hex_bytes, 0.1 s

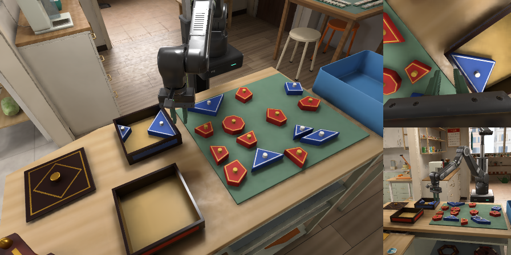R -70 529 550, 0 100 1, -100 0 7, 26. Base. Camera 616, -4 72 69, 100 6 0

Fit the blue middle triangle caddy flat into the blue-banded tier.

8516F98018088058E2C3E800800800
